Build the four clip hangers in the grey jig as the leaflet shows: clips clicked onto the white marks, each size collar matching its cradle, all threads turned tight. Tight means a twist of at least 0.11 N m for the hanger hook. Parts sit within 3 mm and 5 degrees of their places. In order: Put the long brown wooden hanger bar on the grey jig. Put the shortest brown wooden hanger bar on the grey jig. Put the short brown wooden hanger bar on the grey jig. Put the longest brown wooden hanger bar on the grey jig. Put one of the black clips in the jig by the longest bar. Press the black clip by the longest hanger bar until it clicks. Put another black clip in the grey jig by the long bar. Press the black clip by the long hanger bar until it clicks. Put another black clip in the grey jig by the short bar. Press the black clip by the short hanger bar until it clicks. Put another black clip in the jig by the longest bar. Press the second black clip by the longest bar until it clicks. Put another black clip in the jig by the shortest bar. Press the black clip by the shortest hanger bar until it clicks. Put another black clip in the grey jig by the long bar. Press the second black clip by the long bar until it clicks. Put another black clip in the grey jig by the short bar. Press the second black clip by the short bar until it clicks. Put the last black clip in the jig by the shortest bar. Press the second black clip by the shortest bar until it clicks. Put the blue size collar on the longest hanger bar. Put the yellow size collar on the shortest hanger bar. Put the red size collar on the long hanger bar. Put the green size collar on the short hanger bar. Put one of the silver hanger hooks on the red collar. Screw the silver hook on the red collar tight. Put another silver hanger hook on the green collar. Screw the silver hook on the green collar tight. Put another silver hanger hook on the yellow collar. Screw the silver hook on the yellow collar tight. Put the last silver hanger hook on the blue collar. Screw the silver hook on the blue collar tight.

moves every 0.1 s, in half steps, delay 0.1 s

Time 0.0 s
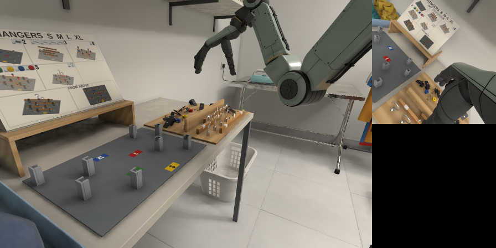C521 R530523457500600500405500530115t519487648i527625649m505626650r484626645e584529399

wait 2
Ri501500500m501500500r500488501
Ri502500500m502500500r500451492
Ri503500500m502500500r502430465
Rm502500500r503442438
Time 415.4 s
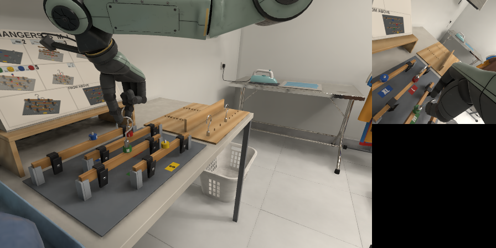C521 R462544381501600499535501594007t520538649i521574650m508553589r487548580e541481352

R500492500499448502500
R500492500501440503500
R500488500502432501500
R502488501500428500500
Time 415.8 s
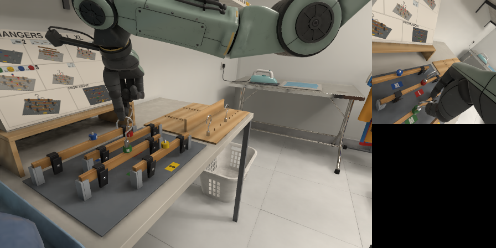C521 R461542381500600499494501600007t520538649i521574650m508553589r487548580e553494352

R502490501499426502500
R501494503499426502500
R500498500499428502500
R500500500497430501500
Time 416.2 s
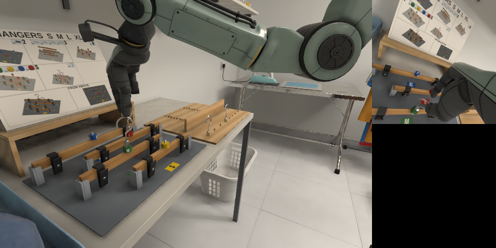C521 R462540381501600500442501581007t520538649i521574650m508553589r487548580e566504355

R500502500497432501500
R499502502497432501500
R499500502497432501500
R500500500497434501500
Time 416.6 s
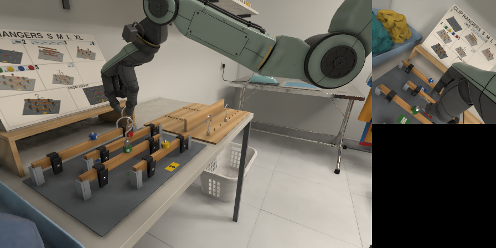C521 R462540381501600500409501541007t520538649i521574650m508553589r487548580e572508360

R498502499497434501500
R498502499498432499500
R500500500498430499500
R499500502496430501500
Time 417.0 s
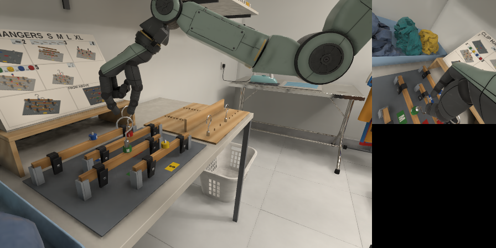C521 R461540381501600501400501490007t520538649i521574650m508553589r487548580e570506367

R499500502496428499500
R500500500498424499500
R500498500498424499500
R500498500496428499500
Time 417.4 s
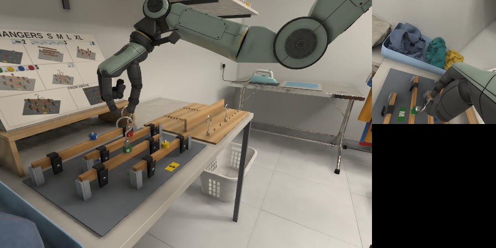C521 R461540381500600501417501445007t520538649i521574650m508553589r487548580e562499374

R500498500496434499500
R500502500499442497500
R500510500499452497500
R501516498498460499500
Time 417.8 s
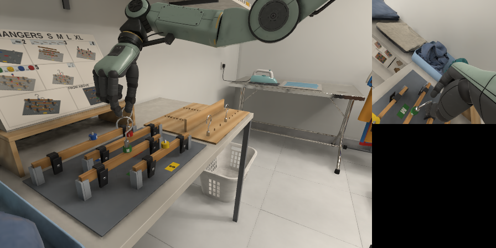C521 R461541381500600500461500408007t520538649i521574650m508553589r487548580e549485381

R501516498500482500500
R500514500500512500500
R502512501500536500500
R502506501500550500500
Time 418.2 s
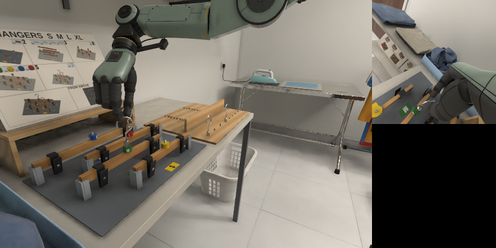C521 R461544381500600499473499404007t520538649i521574650m508553589r487548580e544479382

R502502501500556500500
R500500500500562500500
R500502500502570501500
R500502500502572501500
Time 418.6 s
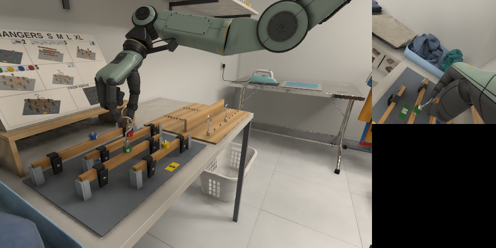C521 R461545381501600499436500423007t520538649i521575650m508553589r487548580e557494378

R503502499500572500500
R500502500500570500500t500501500
R500502500502568501500
R500502500502566501500
